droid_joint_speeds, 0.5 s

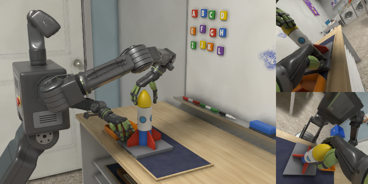R joints 112 10 -119 59 -28 103 55, 462 -69 233, 0 1 -100, -97 23 0, 73, tips 16 4 125, 22 92 125, 4 91 126, -12 89 122, -27 93 108. L joints 34 47 -63 119 66 -25 -18, 378 3 40, 19 -47 -86, -29 81 -51, 0, tips 14 -47 122, 22 -52 126, 3 -50 125, -12 -47 122, -28 -90 109. Torso joints 426. Base. Camera -184 -1321 643, 42 87 -25, 90 -44 -1

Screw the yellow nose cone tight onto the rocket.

[0.16, -0.35, -0.09, 0.18, -0.71, 0.30, -1.77, 0.22, 0.000, 0.000, 0.000, -0.001, -0.002, 0.000, 0.002, -0.002, 0.000, 0.000, 0.000, 0.000, 0.000, -0.002, 0.001, 0.00, 0.00, 0.00, 0.00, -0.01, -0.01, 0.01, 0.99, 0.000, 0.000, 0.000, 0.000, 0.000, 0.000, 0.000, 0.000, 0.000, 0.000, 0.000, 0.000, 0.000, 0.000, 0.000, -0.001, 0.000, 0.000, 0.000]
